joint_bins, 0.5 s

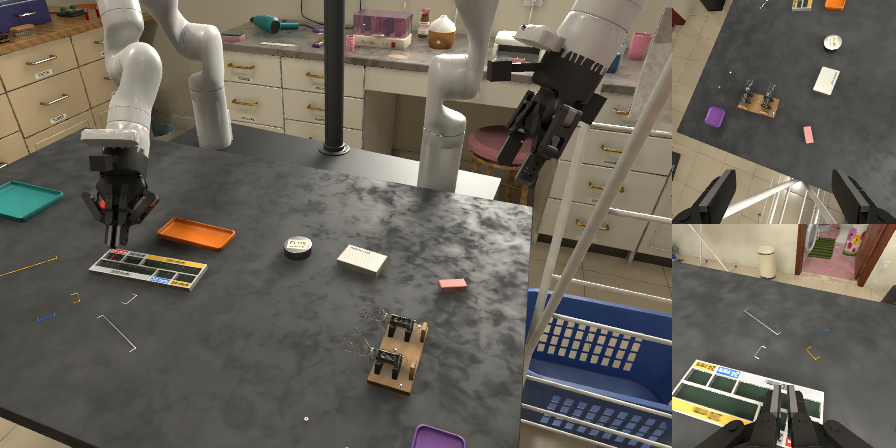R joints 7 41 -24 112 -32 -21 41, 640 -74 65, 65 30 -70, 42 -91 1, 6. L joints -26 15 20 96 -30 72 125, 454 515 242, 30 -26 -92, -91 -37 -19, 85. Camera 1084 545 536, -75 -35 -56, -43 90 1

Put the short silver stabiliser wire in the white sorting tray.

114 137 126 79 165 222 160 24 128 128 128 128 128 128 128 255
